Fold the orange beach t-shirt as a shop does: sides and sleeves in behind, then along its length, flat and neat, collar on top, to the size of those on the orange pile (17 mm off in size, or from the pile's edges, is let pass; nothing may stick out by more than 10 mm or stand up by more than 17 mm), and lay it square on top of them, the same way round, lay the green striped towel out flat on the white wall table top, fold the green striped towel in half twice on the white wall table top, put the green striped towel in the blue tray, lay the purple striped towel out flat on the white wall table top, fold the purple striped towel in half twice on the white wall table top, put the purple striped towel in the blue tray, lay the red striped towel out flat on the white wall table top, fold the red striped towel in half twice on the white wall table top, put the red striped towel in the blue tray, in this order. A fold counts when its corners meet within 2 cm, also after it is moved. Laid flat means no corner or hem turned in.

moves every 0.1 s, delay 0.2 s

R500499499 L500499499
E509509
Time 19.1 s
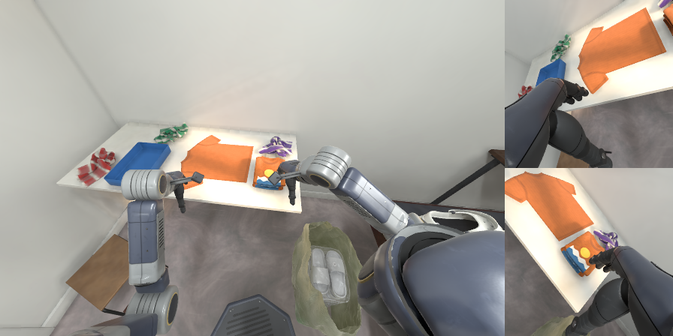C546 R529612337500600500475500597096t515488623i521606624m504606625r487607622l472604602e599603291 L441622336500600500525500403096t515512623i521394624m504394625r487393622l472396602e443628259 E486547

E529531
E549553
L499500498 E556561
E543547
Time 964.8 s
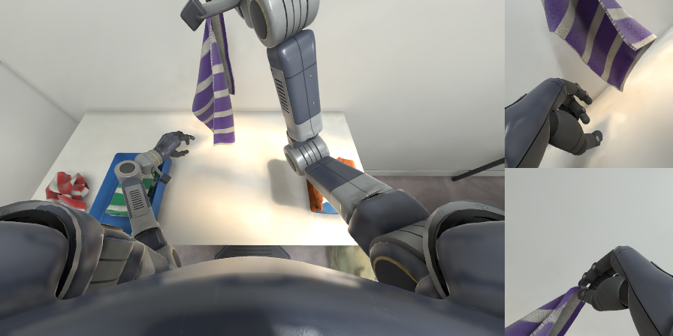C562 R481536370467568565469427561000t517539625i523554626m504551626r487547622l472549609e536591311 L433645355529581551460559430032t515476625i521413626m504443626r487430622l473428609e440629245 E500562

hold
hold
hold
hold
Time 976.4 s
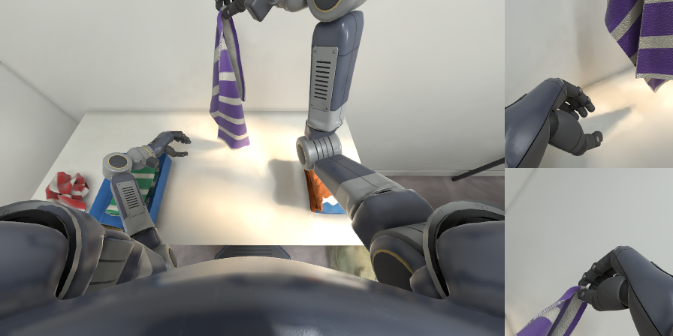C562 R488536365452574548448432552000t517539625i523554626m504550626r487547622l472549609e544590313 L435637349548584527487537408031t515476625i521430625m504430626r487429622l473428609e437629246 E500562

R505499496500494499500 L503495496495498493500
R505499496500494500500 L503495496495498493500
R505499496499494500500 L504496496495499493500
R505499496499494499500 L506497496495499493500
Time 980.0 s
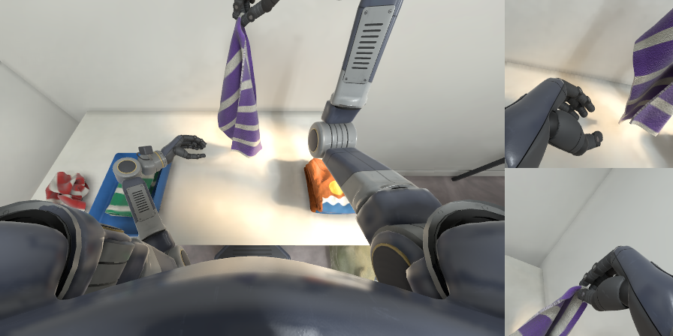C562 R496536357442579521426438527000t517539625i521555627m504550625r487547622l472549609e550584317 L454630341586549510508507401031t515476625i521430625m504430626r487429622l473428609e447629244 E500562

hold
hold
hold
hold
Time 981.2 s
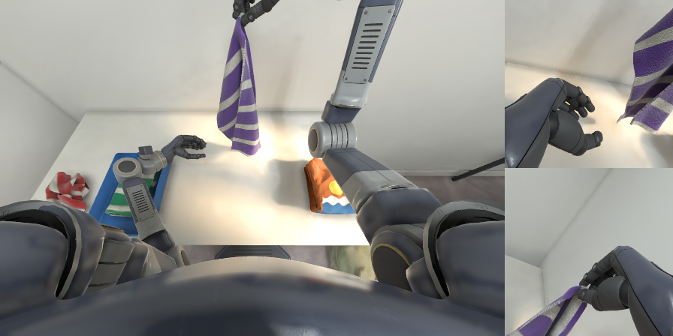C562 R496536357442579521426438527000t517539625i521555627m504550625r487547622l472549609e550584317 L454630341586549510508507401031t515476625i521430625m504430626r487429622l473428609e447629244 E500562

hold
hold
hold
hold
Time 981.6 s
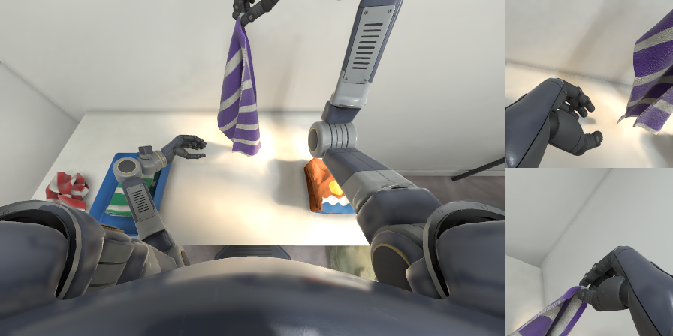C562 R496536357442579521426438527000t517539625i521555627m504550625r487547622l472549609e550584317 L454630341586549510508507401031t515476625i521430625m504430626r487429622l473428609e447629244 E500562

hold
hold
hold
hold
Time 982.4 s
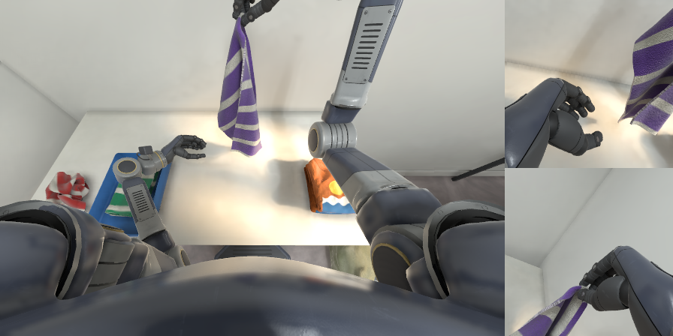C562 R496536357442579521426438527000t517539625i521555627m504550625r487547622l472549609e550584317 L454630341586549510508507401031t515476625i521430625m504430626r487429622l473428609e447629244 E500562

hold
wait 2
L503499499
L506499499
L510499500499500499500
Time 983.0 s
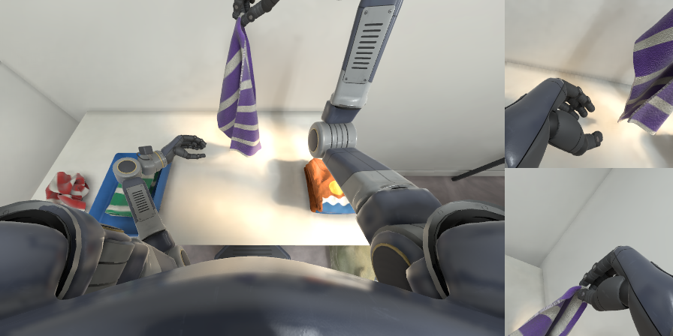C562 R496536357442579521426438527000t517539625i521555627m504550625r487547622l472549609e550584317 L454630341586549510508507401031t515476625i521430625m504430626r487429622l473428609e447629244 E500562

L513499500498499499500
L514499500498499499500
L515498500499499499500
L516498501499499499500
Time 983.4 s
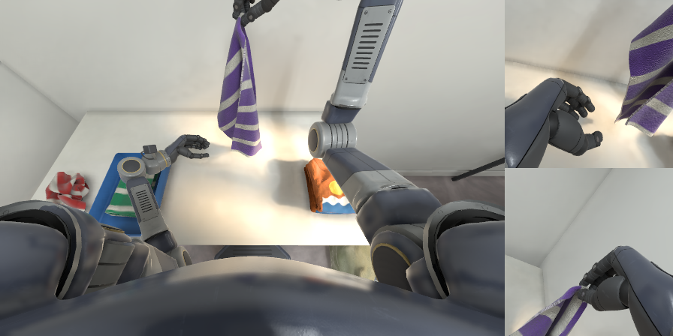C562 R496536357442579521426438527000t517539625i521555627m504550625r487547622l472549609e550584317 L458630341587549510509505401031t515476625i521430625m504430626r487429622l473428609e449629244 E500562

L517499501499499499500
L516499501499499499500
L516499500499499499500
L516499500
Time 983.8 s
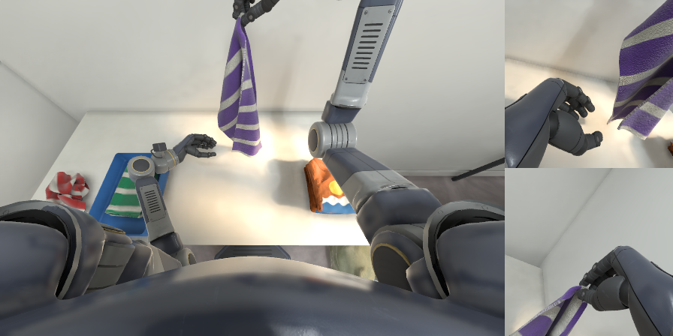C562 R496536357442579521426438527000t517539625i521555627m504550625r487547622l472549609e550584317 L465630342587548510510503401031t515476625i521430625m504430626r487429622l473428609e452629243 E500562

L516499501499499500500
L516500501
L517500500
L516499500500499500500e508499499
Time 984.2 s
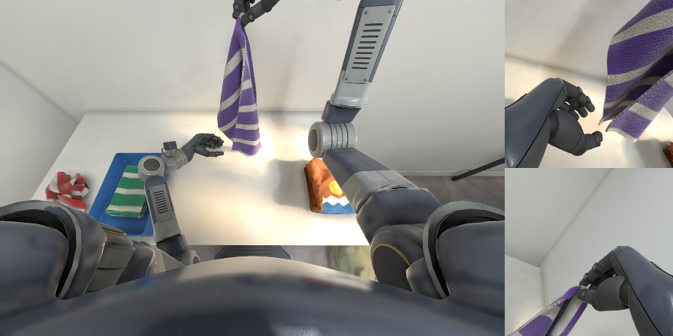C562 R496536357442579521426438527000t517539625i521555627m504550625r487547622l472549609e550584317 L472629343588547511512501401031t515476625i521430625m504430626r487429622l473428609e455629241 E500562

L516499501e508499499
L514499501499499500500
L513499500
L511499500
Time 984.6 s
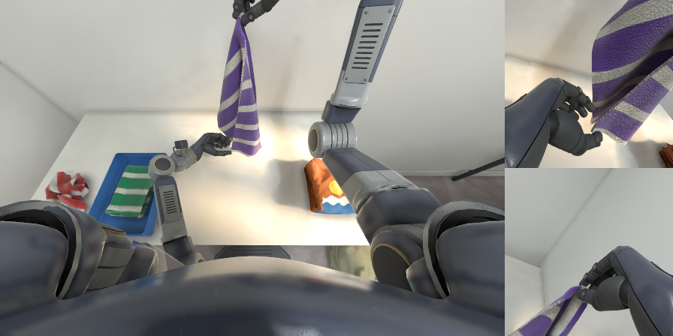C562 R496536357442579521426438527000t517539625i521555627m504550625r487547622l472549609e550584317 L479629344587547511512501401031t515476625i521430625m504430626r487429622l473428609e459629240 E500562

L507500500
hold
hold
hold
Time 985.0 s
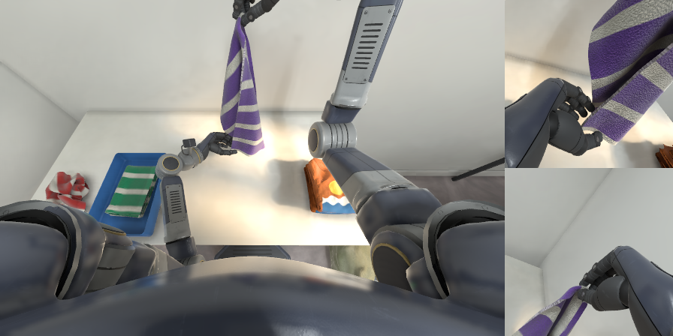C562 R496536357442579521426438527000t517539625i521555627m504550625r487547622l472549609e550584317 L483629345587547511513500401031t515476625i521430625m504430626r487429622l473428609e459628240 E500562

hold
hold
hold
hold
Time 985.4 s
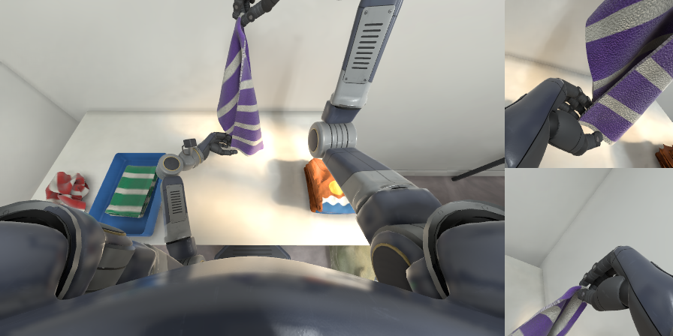C562 R496536357442579521426438527000t517539625i521555627m504550625r487547622l472549609e550584317 L484629344587547511513500401031t515476625i521430625m504430626r487429622l473428609e459628240 E500562

hold
hold
hold
hold
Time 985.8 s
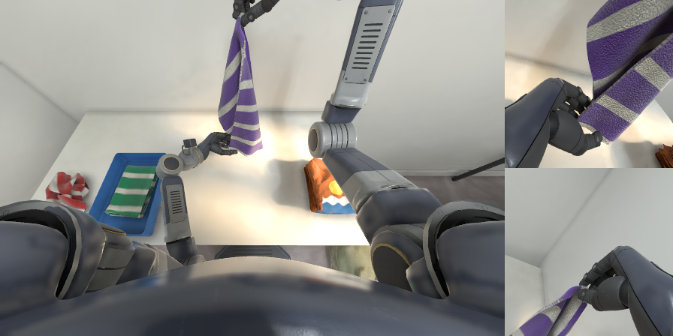C562 R496536357442579521426438527000t517539625i521555627m504550625r487547622l472549609e550584317 L483629344587547511513500401031t515476625i521430625m504430626r487429622l473428609e459628240 E500562

hold
hold
hold
hold
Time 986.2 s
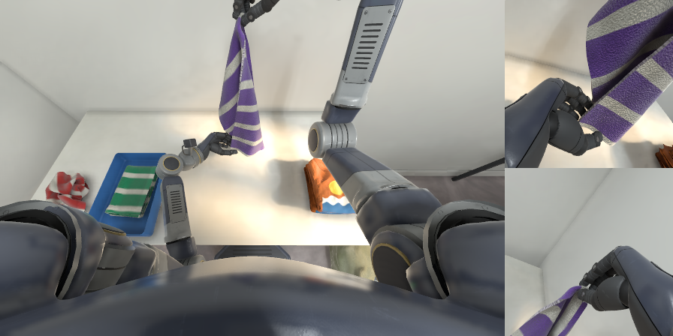C562 R496536357442579521426438527000t517539625i521555627m504550625r487547622l472549609e550584317 L483629344587547511513500401031t515476625i521430625m504430626r487429622l473428609e459628240 E500562

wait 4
L501499500t500497500i500501500m500502500r500502500l500502500
L502499500t500494500i500504500m500506500r500505500l500505500
L502500500i500504500r500505500
L501500500t500495500i500504500m500506500r500505500l500505500
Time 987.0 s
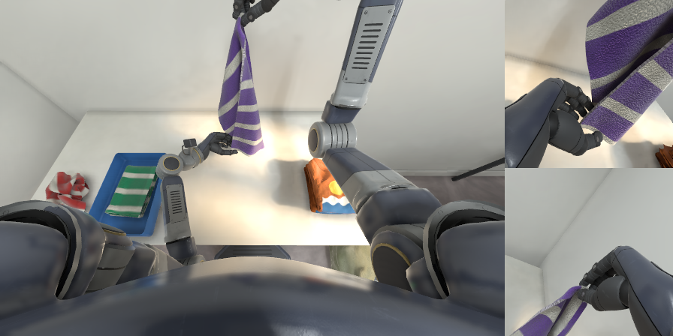C562 R496536357442579521426438527000t517539625i521555627m504550625r487547622l472549609e550584317 L484629345587547511513500401031t515476625i521430625m504431626r487430622l473428609e459629240 E500562

L501499500t500495500i500504500m500506500r500505500l500505500
L501499500t500495500i500504500m500506500r500505500l500505500
L501499500t500495499i500504500m500506499r500506500l500505500
Lt500495499i500504500m500506499r500506500l500505500
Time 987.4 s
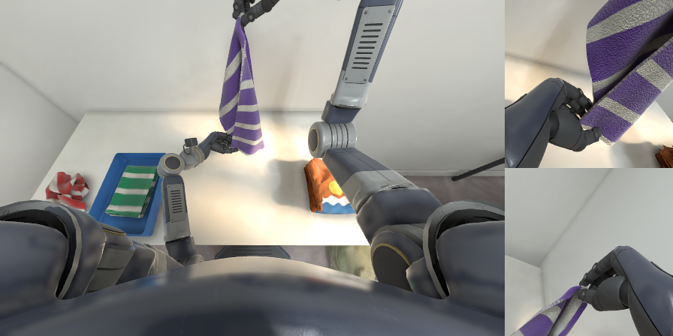C562 R496536357442579521426438527000t517539625i521555627m504550625r487547622l472549609e550584317 L484629345587547511513500401017t515469625i521435625m504438626r487437622l472435609e458629240 E500562

Lt500496500i500505500m500505500r500506500l500505500
Li500505500m500505500r500506500l500505500
Lt500497500i500505500m500505500r500506500l500505500
Lt500495500i500505500m500506500r500506500l500505500
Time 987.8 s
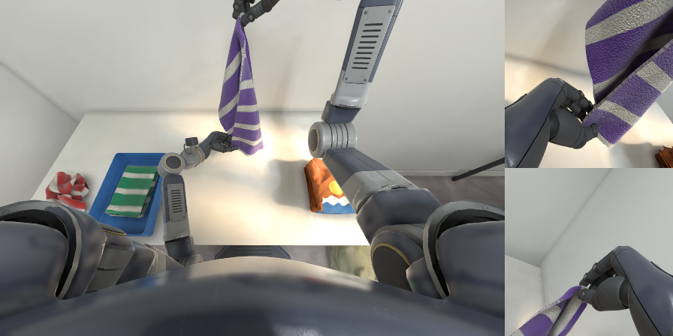C562 R496536357442579521426438527000t517539625i521555627m504550625r487547622l472549609e550584317 L485629346587547511513500401005t515463624i521440625m504446625r487444622l472441609e457629240 E500562

Lt500494500i500506500r500505500l500505500
Lt500495499i500507499m500505499l500505500
Lt500497498i500508498
Lt500491497i500505498
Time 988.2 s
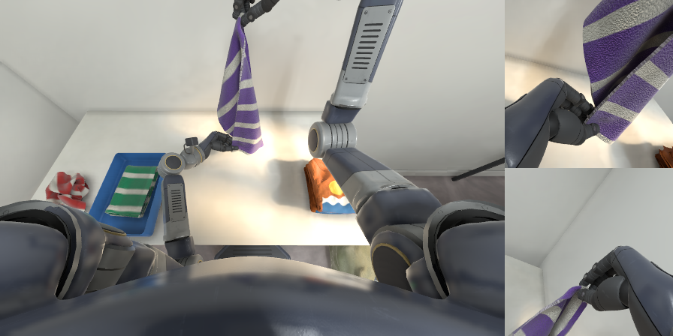C562 R496536357442579521426438527000t517539625i521555627m504550625r487547622l472549609e550584317 L485629346587547511513500401002t515464626i521444626m503449627r487451622l472448609e457629240 E500562

Lt501483495i499507497m501506497
Lt502476493i499509496m501507496
Lt502475492i499511496m501508496
hold
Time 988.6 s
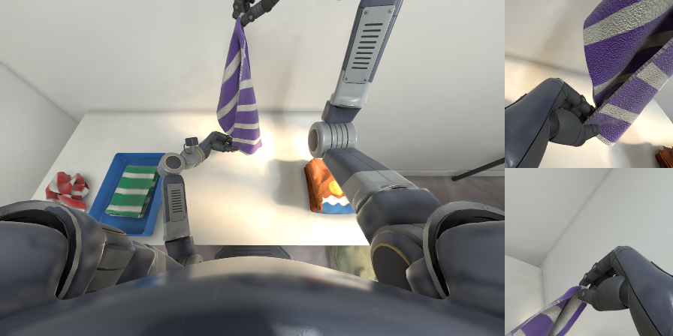C562 R496536357442579521426438527000t517539625i521555627m504550625r487547622l472549609e550584317 L485629346587547511513500401001t515465626i522447626m503450627r487453622l472451609e457629240 E500562

Lm502509495
hold
hold
Lm501510495
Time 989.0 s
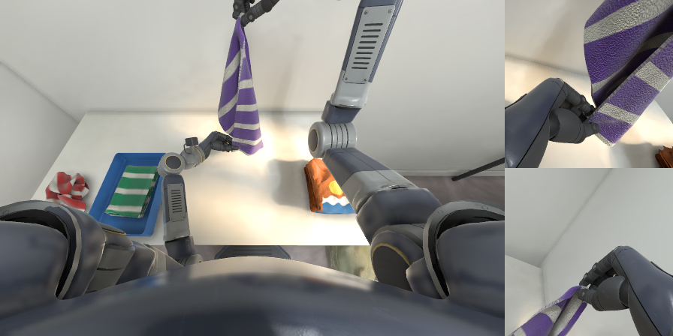C562 R496536357442579521426438527000t517539625i521555627m504550625r487547622l472549609e550584317 L485629346587547511513500401000t515463626i522447626m503449627r487453622l472451609e457629240 E500562

Lt502477491
hold
hold
hold
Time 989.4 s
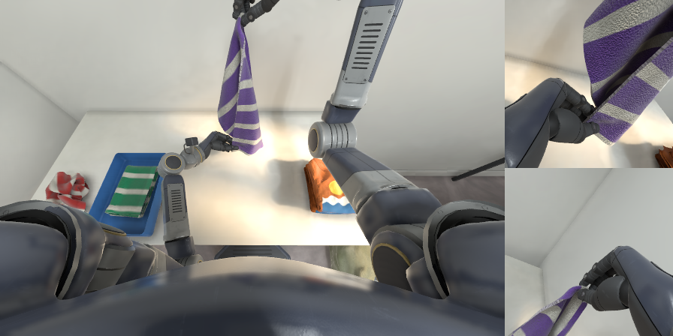C562 R496536357442579521426438527000t517539625i521555627m504550625r487547622l472549609e550584317 L485629346587547511513500401000t515463626i522447626m503449627r487453622l472451609e457629240 E500562

hold
hold
hold
R503500497500502500500 L495499499500499501500
R507501496500505500500 L489497499501499503500
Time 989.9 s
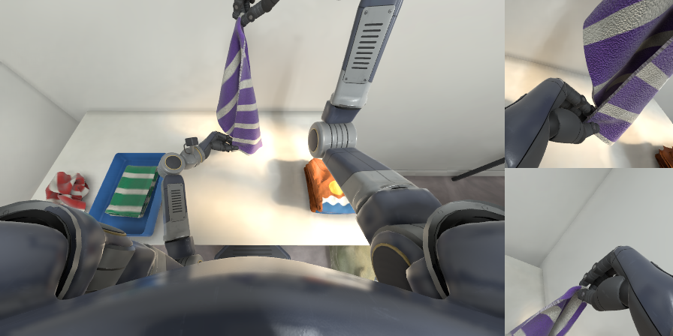C562 R496536357442579521426438527000t517539625i521555627m504550625r487547622l472549609e550584317 L485629346587547511513500401000t515463626i522447626m503449627r487453622l472451609e457629240 E500562

R511503495499509499500 L483494499501500506500
R513505494499511499500 L479492499501500508500
R515506493500512499500 L476490499501499510500
R516508493500513499500 L475489499502499511500
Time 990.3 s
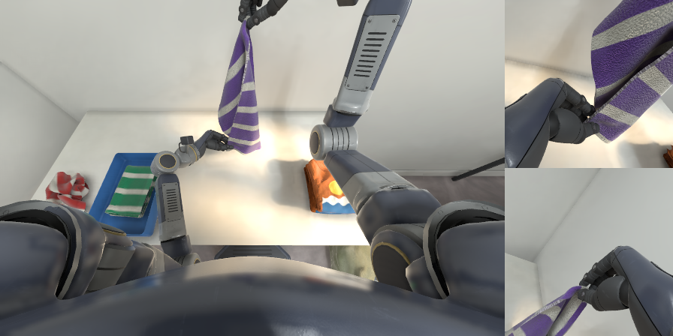C562 R500538356445579526429439535000t516539625i521555626m504550625r487547622l472549609e551586316 L479628346584553512514502401000t515463626i522447626m503449627r487453622l472451609e455629241 E500562

R517510493499514499500 L474487499503499511500
R516511493499514499500 L475486499503499511500
R516512493499514499500 L476486500503499512500
R516513493499513499500 L477484500504499513500
